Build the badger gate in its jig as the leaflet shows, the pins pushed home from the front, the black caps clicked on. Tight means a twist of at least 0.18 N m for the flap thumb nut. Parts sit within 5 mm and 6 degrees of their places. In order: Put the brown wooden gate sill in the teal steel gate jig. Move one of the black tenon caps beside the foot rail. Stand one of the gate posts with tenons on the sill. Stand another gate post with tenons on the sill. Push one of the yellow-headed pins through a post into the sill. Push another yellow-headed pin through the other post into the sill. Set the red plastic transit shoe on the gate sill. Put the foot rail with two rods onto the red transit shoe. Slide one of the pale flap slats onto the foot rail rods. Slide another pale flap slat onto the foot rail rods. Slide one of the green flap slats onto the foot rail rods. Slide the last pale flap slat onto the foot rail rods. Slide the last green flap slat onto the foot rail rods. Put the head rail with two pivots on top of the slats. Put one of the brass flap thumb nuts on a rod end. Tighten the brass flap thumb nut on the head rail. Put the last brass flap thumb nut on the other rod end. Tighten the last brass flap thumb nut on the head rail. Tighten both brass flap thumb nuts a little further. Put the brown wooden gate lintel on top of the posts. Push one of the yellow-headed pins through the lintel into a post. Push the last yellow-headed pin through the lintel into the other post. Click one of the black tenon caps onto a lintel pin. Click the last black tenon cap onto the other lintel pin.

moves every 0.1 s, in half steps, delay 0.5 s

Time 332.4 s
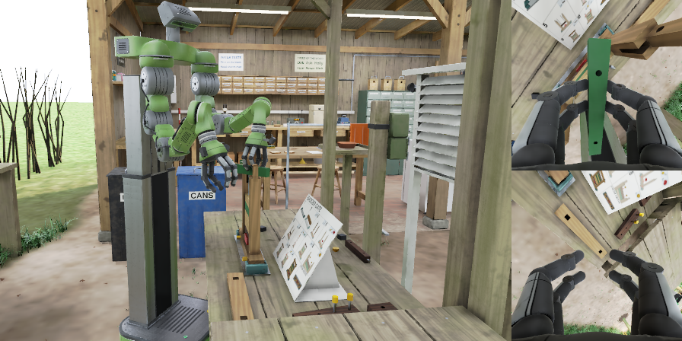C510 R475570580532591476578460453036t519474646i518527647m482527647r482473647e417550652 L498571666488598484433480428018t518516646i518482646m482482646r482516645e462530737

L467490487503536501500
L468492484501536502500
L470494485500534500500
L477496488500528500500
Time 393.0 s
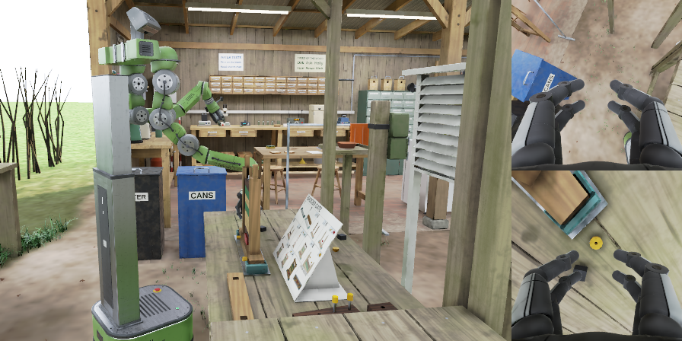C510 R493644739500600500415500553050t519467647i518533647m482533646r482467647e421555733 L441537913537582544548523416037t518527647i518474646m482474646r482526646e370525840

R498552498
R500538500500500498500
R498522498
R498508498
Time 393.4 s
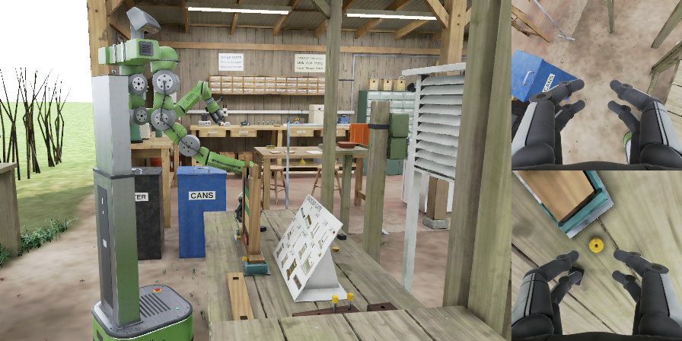C510 R492650739499600501409499542050t519467647i518533647m482533646r482467647e422555733 L441537913537582544548523416037t518527647i518474646m482474646r482526646e370525840

hold
hold
hold
Rt500503500i500497500m500498500r500503500
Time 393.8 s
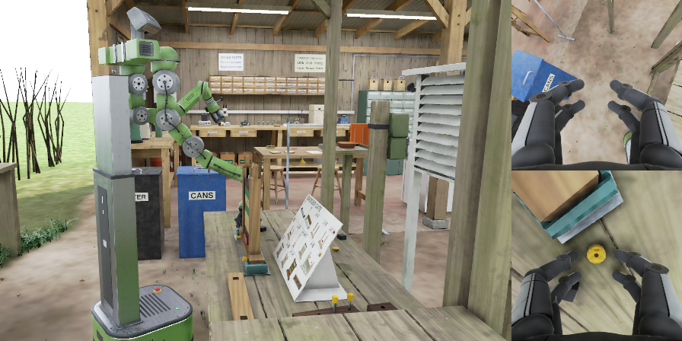C510 R492660739499600500408499539050t519467647i518533647m482533646r482467647e426557733 L442537913537582544548523416037t518527647i518474646m482474646r482526646e370525840

Rt500505500i500495500m500496500r500505500
R498498500t500505500i500495500m500495500r500505500
Rt500505500i500495500m500496500r500505500
Rt500505500i500495500m500496500r500505500
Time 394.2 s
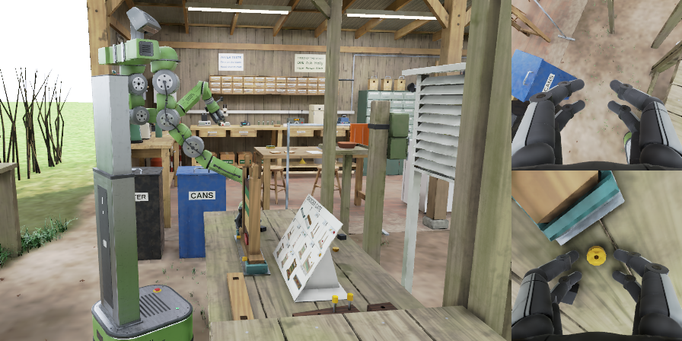C510 R492661739500600500408500539050t519467647i518533647m482533646r482467647e427557733 L441537913537582544548523416037t518527647i518474646m482474646r482526646e369525840

Rt500505500i500495500m500496500r500505500
Rt500505500i500495500m500496500r500505500
Rt500505500i500495500m500496500r500505500
Rt500505500i500495500m500496500r500505500
Rt500505500i500495500m500496500r500505500
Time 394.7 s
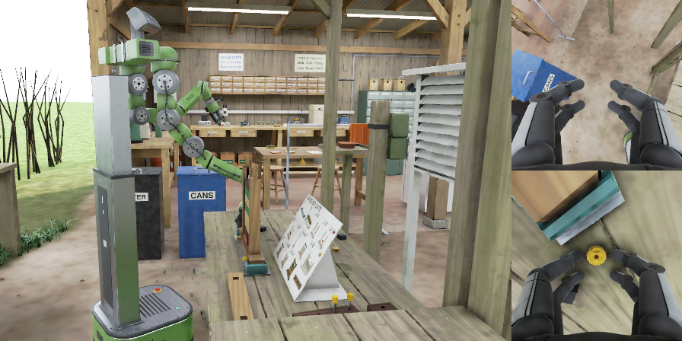C510 R492661739500600500408500539039t519472647i518528647m482528646r482472647e427557733 L441537913537582544548523416037t518527647i518474646m482474646r482526646e370525840

Rt500501500i500499500m500496500r500505500
Rm500496500r500505500
Rm500496500r500505500
Rm500496500r500505500
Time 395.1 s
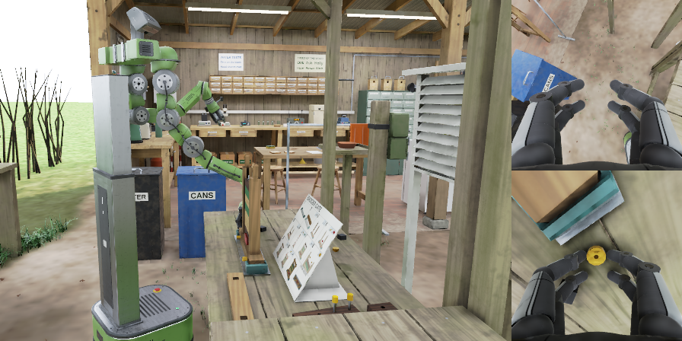C510 R492661739500600500408500539027t519479647i518522647m482524646r482478647e427557733 L441537913537582544548523416037t518527647i518474646m482474646r482526646e370525840

Rm500496500r500505500
Rm500496501r500505500
Rm500496501r500505500
Rm500495500r500505500
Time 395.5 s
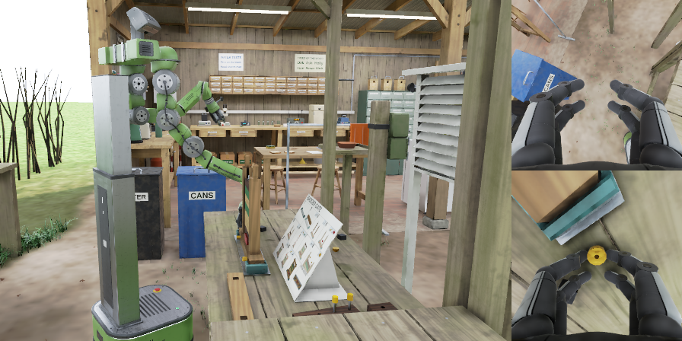C510 R492660739500600500408500539024t519480647i518521647m482519646r482484647e427557733 L441537913537582544548523416037t518527647i518474646m482474646r482526646e370525840

Rm500494500r500505500
Rm500494500
Rm500494500
Rt500505498i500494498m500494497r500506497
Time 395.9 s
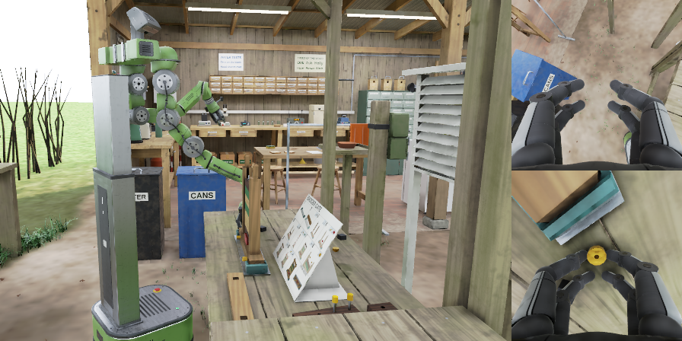C510 R492661739500600500408500539024t519480647i518521647m482515647r482490647e427557733 L441537913537582544548523416037t518527647i518474646m482474646r482526646e370525840

Rt500511496i500485495m500487493r500514493
Rt500517493i500477490m500479487r500522487
Ri500476490m500478488r500523487
R498488500t500516493m500479488
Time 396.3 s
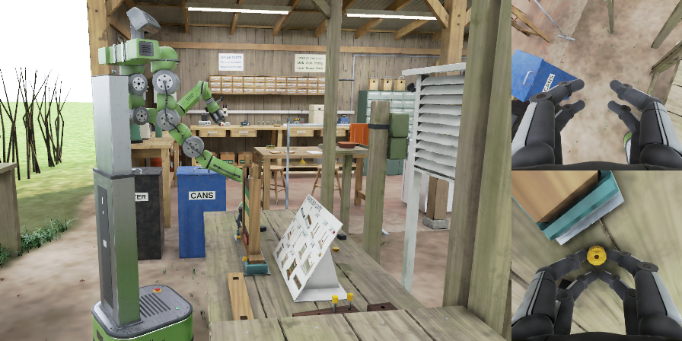C510 R492661739500600500408500539024t519480647i518521647m482509647r482495647e427557733 L441537913537582544548523416037t518527647i518474646m482474646r482526646e370525840

R498476500
R500456498
R506436495500498500500
R525424485498494502500
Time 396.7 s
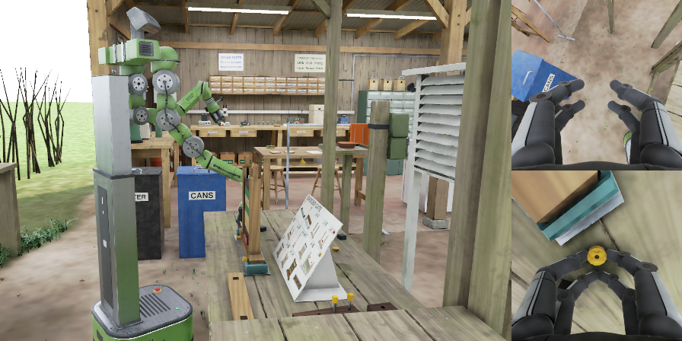C510 R492661739500600500408500539021t519482646i518519646m482507646r482496646e427557733 L441537913537582544548523416037t518527647i518474646m482474646r482526646e370525840

R543422473496490504500
R559420464496486504500
R562420457498484504500
R559420450498484504500
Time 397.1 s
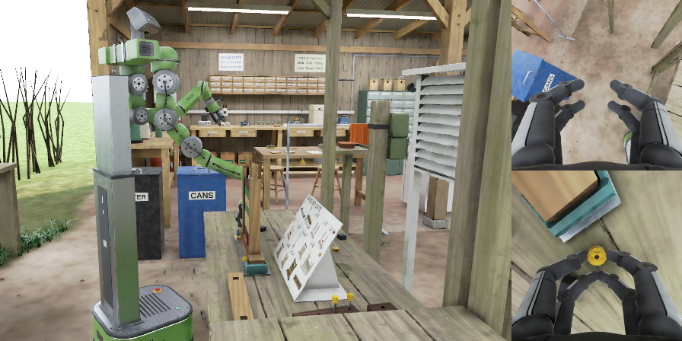C510 R492656739500600500408500539020t519483646i518519646m482506646r482496646e424557733 L442537913537582544548523416037t518527647i518474646m482474646r482526646e370525840

R550420442498486504500
R544420439498486502500
R540420436498486502500
R533420430500486502500
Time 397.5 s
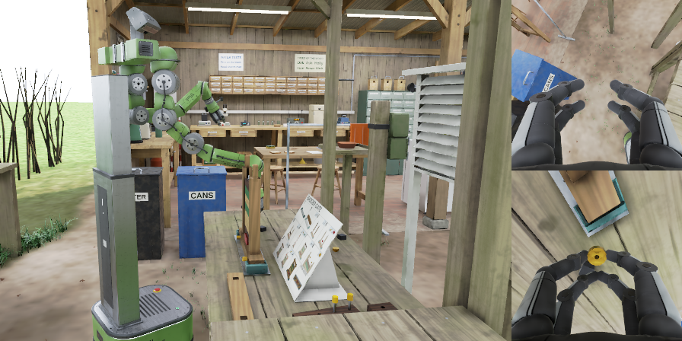C510 R500639733498600499405499532020t519483646i518519646m482506646r482496646e428552732 L441537913537582544548523416037t518527647i518474646m482474646r482526646e370525840

R529422427500486500500
R520424423500486500500
R512424420500486500500
R502426419500486500500
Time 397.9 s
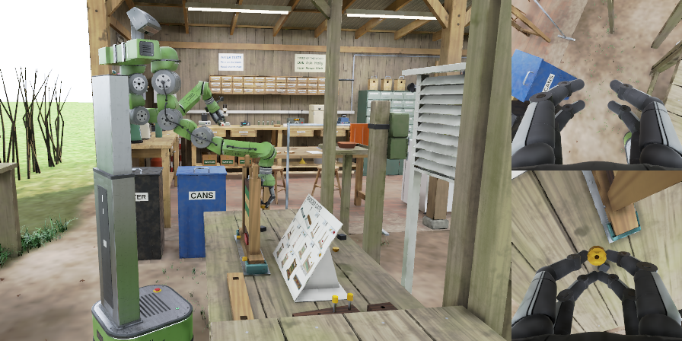C510 R512622721496600498402497521020t519483646i518519646m482506646r482496646e439544728 L442537913537582544548523416037t518527647i518474646m482474646r482526646e369525840

R491428418500488500500
R479430418502488500500
R469430417502486500500
R459438418502486498500
